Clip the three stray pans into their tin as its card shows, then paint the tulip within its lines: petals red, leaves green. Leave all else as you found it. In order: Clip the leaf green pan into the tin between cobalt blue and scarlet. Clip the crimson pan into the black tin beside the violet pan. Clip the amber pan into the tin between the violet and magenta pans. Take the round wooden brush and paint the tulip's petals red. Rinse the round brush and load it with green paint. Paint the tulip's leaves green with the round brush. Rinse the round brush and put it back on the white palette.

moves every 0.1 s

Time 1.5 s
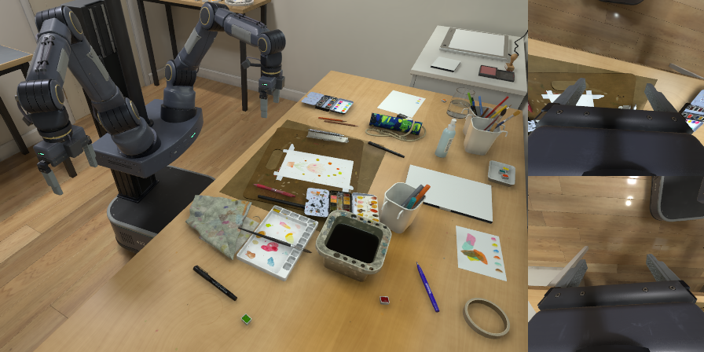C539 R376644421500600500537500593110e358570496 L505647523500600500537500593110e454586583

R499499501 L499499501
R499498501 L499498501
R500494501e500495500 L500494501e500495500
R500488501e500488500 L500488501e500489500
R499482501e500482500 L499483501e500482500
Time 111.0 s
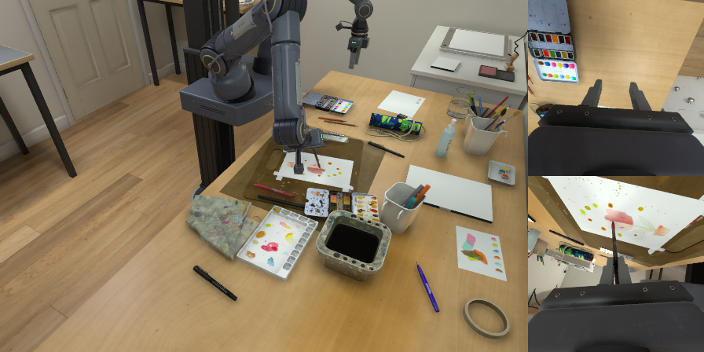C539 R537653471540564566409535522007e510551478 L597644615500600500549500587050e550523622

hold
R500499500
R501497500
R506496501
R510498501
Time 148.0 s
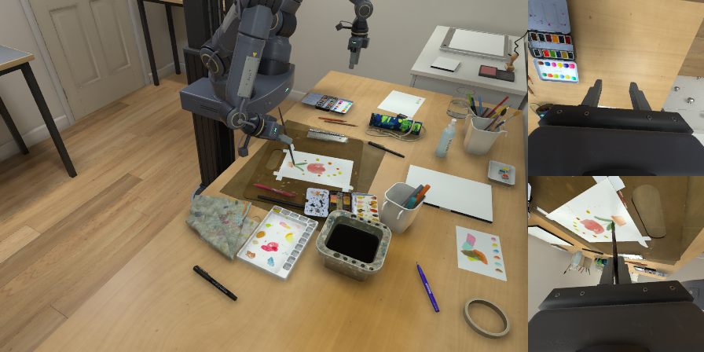C539 R519653479572561534438534570007e497544476 L597644615500600500549500587050e551523622

R508496491
R516497483
R516499483
R511501488
R505503494
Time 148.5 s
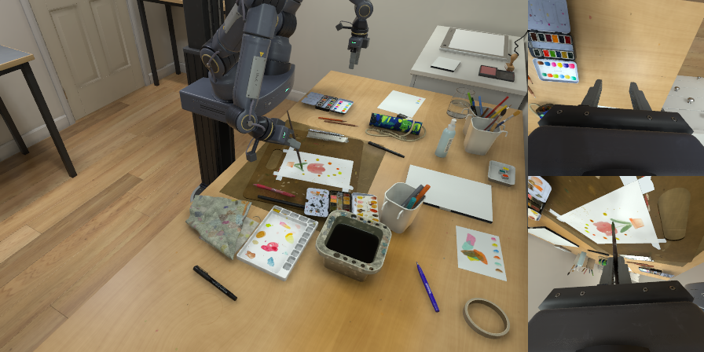C539 R525653472571561535437534570007e499544477 L598644615500600500549500587050e551523622

R501503498
R497502502
R495501504
R493501506
R491500507
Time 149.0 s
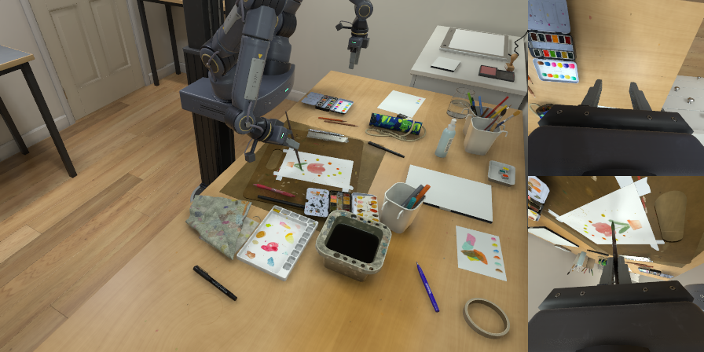C539 R524653473572560534438535570007e498545476 L597644615500600500549500587050e551523622

R490500509
R491500509
R492500509e502501501
R493500509
R494500509
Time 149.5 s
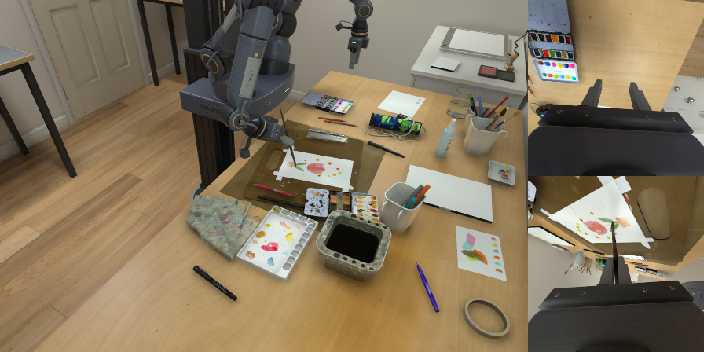C539 R520653478572561534438534570007e498544476 L598644615500600500549500587050e550523622

R495500507
R497498503
R499496501
R500496500
hold
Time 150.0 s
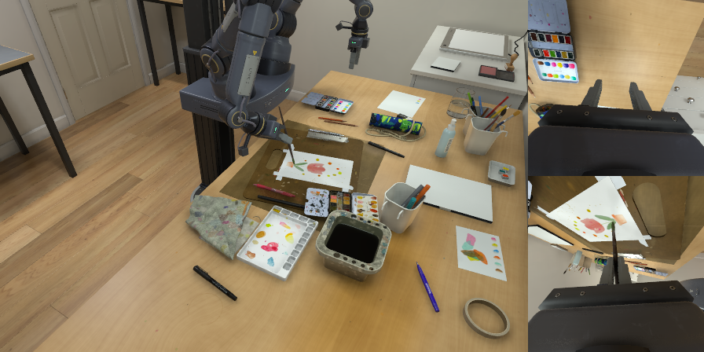C539 R519652479572561534437534570007e497543477 L598644615500600500549500587050e550523622

hold
R500499501
R500497501
R500488501501503500500
R501476500502506501500
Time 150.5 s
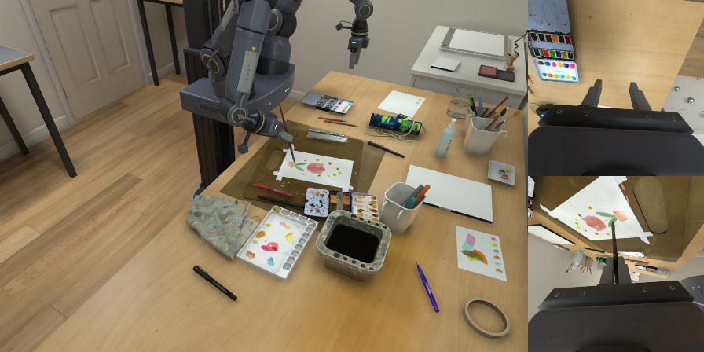C539 R519649479572561533439533572007e496541478 L598644615500600500549500587050e550523622

R503462497503510501500
R506455492504514502500
R509461478505516502500
R513472463506516502500e488487518
R518483448506517502500e508501503
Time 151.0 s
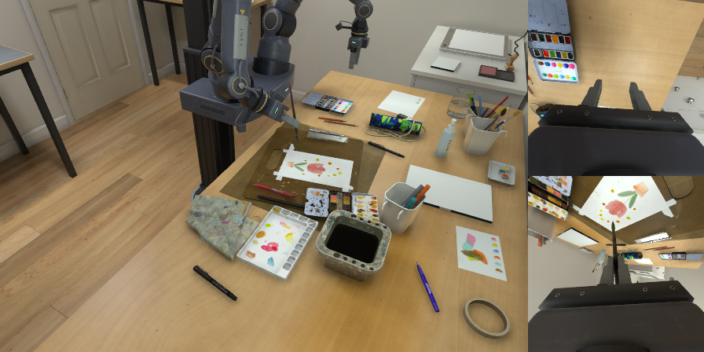C539 R524631467577562519459524588007e482526493 L597644615500600500549500587050e550523622

R520490440506518502500
R520494435506518502500
R520494434506518502500
R520494433506519502500
R519495433506519503500
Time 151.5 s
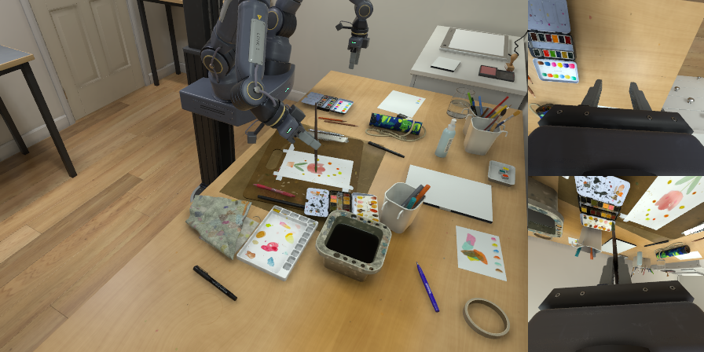C539 R535628433577564501489512599007e493533487 L598644615500600500549500587050e550523622

R519495432506519503500
R519495432505518502500e524527483
R519495433505518502500
R519496433505518502500
R517496435504515502500
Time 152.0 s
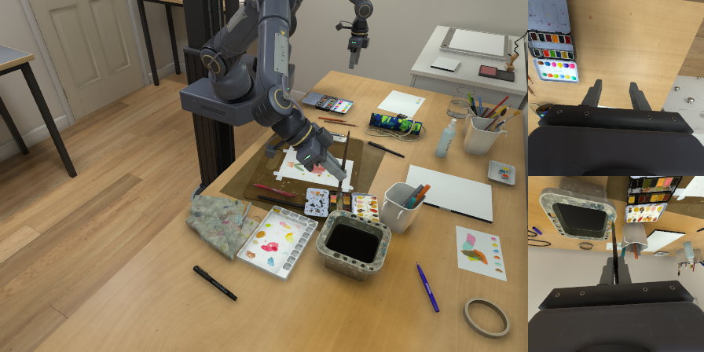C539 R545625398571568485519502598007e504547478 L598644615500600500549500587050e550523622

R515499441503511501500
R511506452
R507516465500503500500
R503529480
R501537493
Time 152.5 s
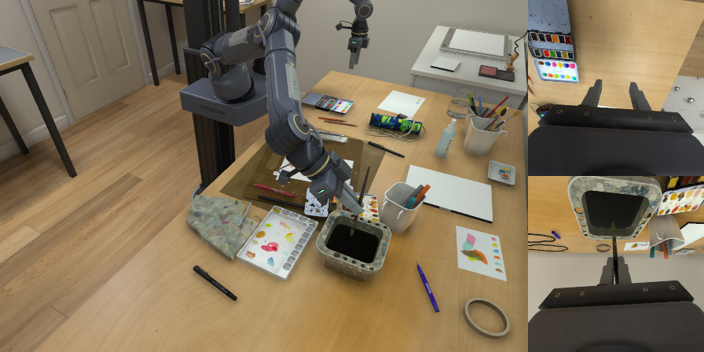C539 R550633379569570481527500596007e505565465 L597644615500600500549500587050e550523622

R499534499
R498524502
R499512509
R501504515
R505499508
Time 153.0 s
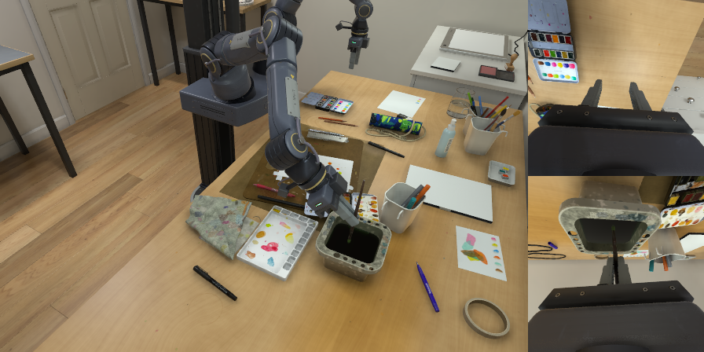C539 R550642382569569480527500596007e507568464 L597644615500600500549500587050e550523622

R508499496
R504500486
R497499481
R489499485
R485498494
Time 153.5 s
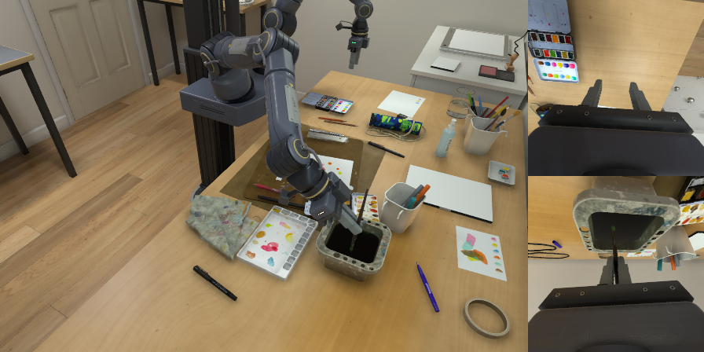C539 R549642375569570481527500596007e505574461 L597644615500600500549500587050e550523622

R488498507
R494498517
R504499520
R510499517
R512499506
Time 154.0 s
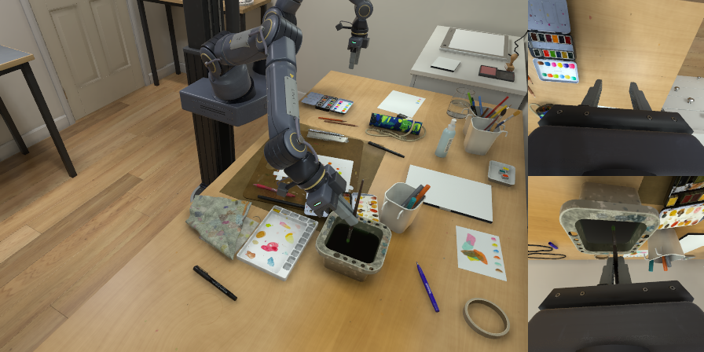C539 R550642382569569480527500596007e507568464 L597644615500600500549500587050e550523622

R510499495
R504500486
R496499481
R489499486
R486498495
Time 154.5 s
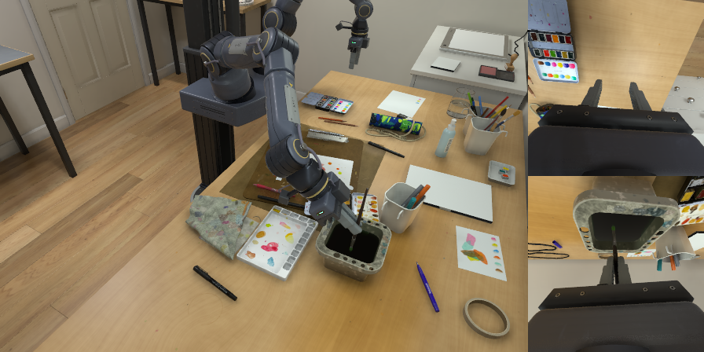C539 R549642375569570481527500596007e505574461 L597644615500600500549500587050e550523622

R489498507
R494499516
R503499520
R510499518
R513499506
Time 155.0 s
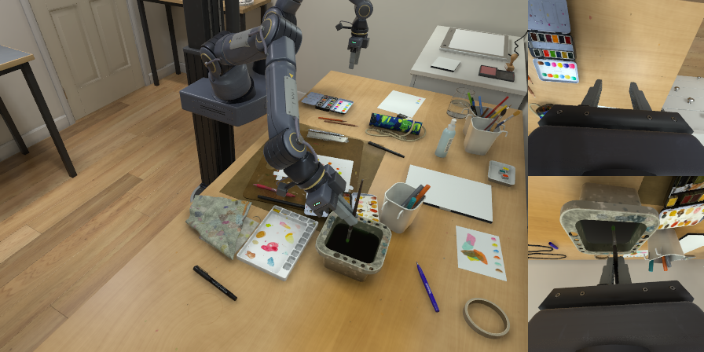C539 R550642382569569480527500596007e507568464 L597644615500600500549500587050e550523622

R511499495
R503500485
R496499481
R489499486
R486498493
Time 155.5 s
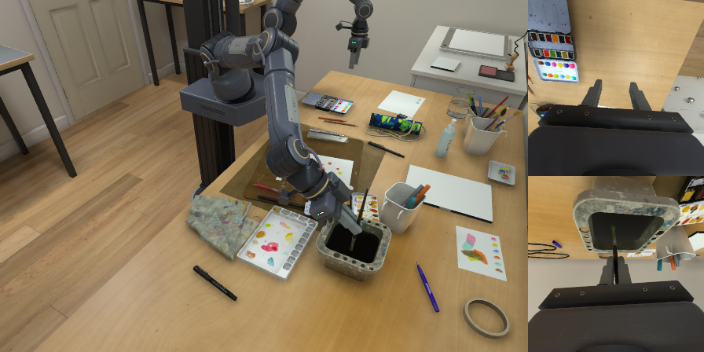C539 R549642375569570481527500596007e505574460 L597644615500600500549500587050e550523622

R490498499
hold
hold
hold
R503499508
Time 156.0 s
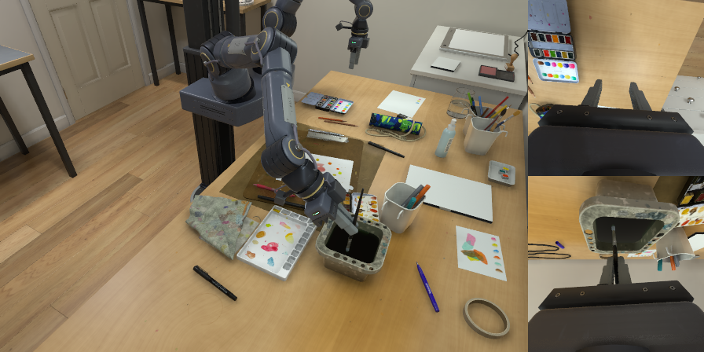C539 R548642375569570481527500596007e504574460 L597644615500600500549500587050e550523622

R506497514
R506487512
R502476505
R500465501
R500458500
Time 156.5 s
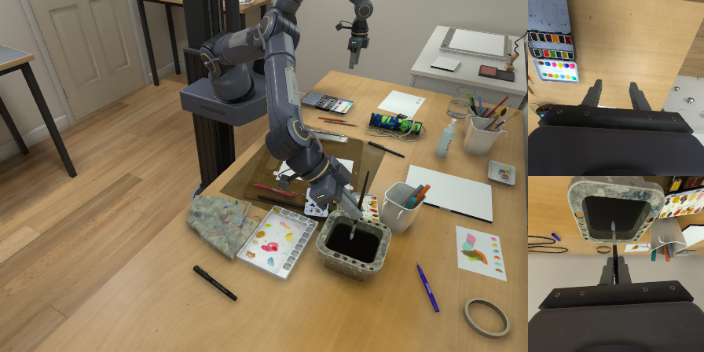C539 R550631379569570481527500596007e505567464 L597644615500600500549500587050e550523622

R498455501500499500500
R494461504498498501500
R494472510491491503500
R494487515484483505500
R493496519480479507500
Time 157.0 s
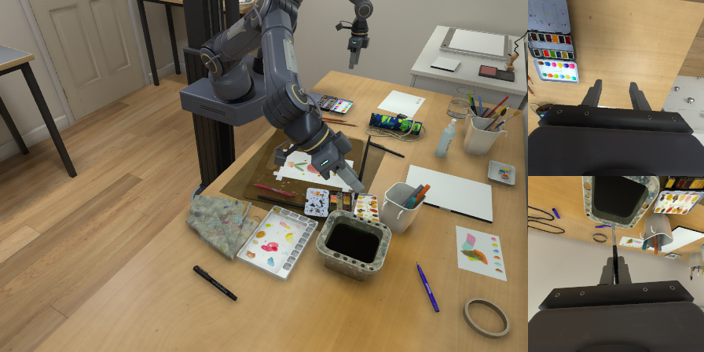C539 R547618383569570481510517598007e503557469 L597644615500600500549500587050e550523622

R489499520479478508500e503484514
R486501521479478508500
R484503520479477507500
R482505519479477507500
R481507518479477508500
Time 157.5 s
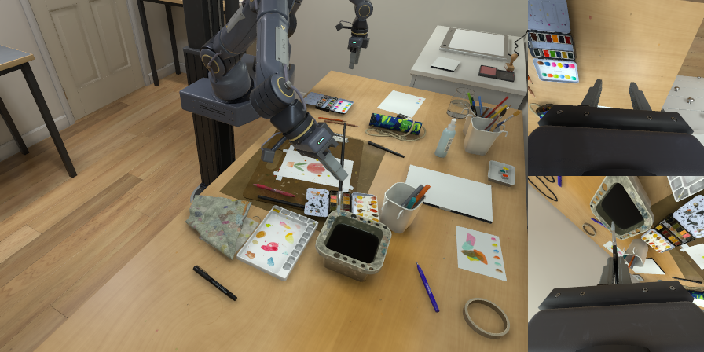C539 R540619393567572481468550580007e503547476 L597644615500600500549500587050e550523622

R481510517479478508500
R482514515478477508500
R483518512478477508500
R485522510479478508500
R484523508479478508500
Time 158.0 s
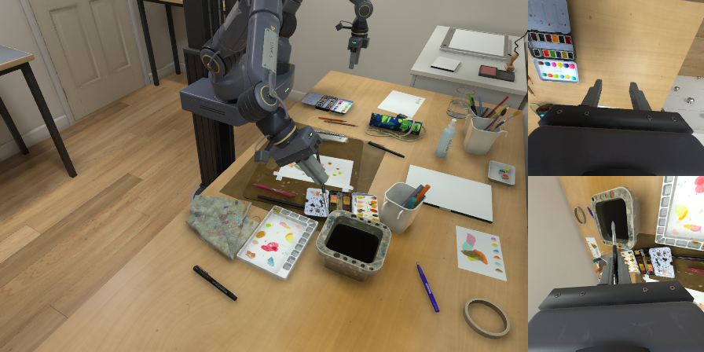C539 R531629400564574479435566537007e499543478 L597644615500600500549500587050e550523622

R482523507478477508500
R479521506478477508500
R477519505478477507500
R476518502479477507500e495506490
R476517500479477508500
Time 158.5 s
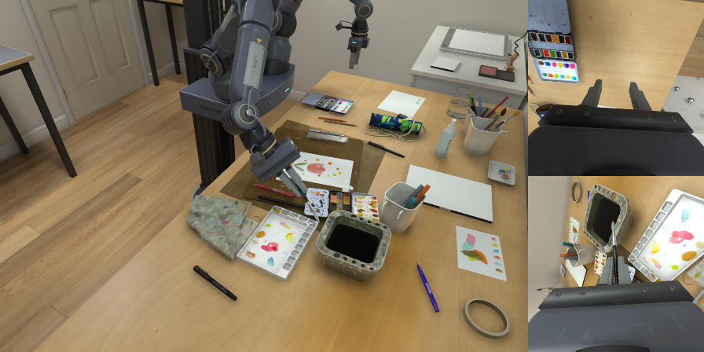C539 R520640401563574476422560481007e496545474 L597644615500600500549500587050e550523622

R476517498478478508500
R476515497478478508500
R476515495479477508500
R478514493479477508500
R480513490478477507500
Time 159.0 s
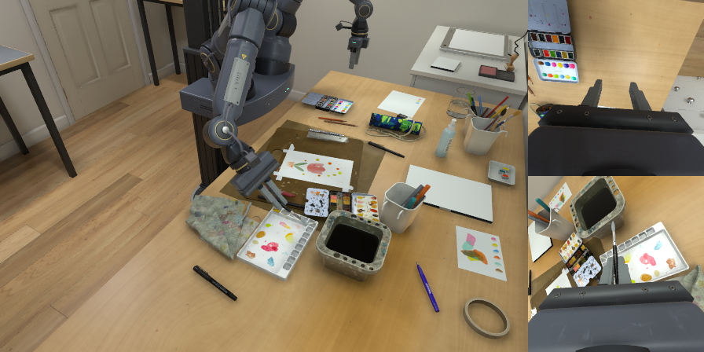C539 R508648399562573473433532433007e492550468 L597644615500600500549500587050e550523622

R482512489478477507500
R485511488479479507500
R488511488481480507500
R494515490487486505500
R499522493493493502500
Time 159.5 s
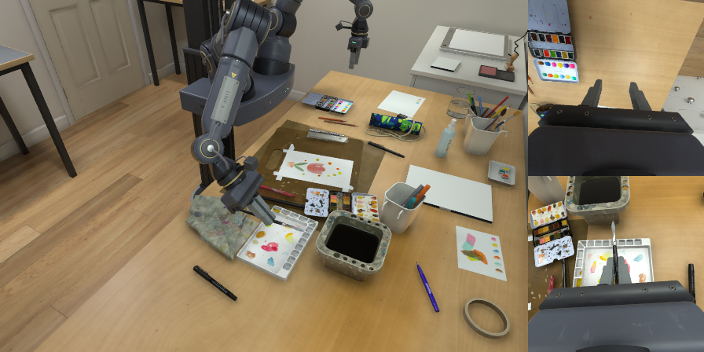C539 R503656393564572472458501409007e488558461 L597644615500600500549500587050e550523622

R507526494
R512527494499500500500
R513523495
R510517497e509517496
R505509498
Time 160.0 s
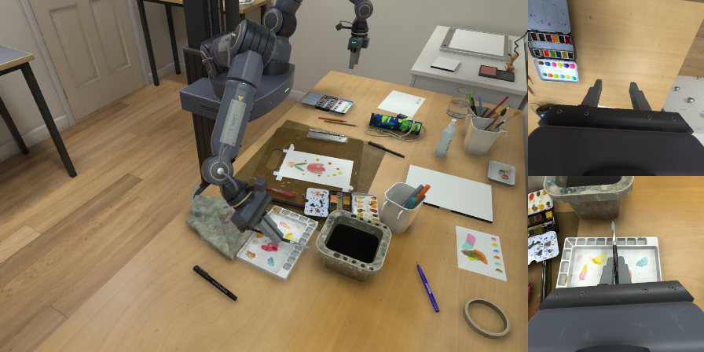C539 R508668390564571471459500409007e491568456 L597644615500600500549500587050e550523622

hold
hold
R500498501
hold
R500499501
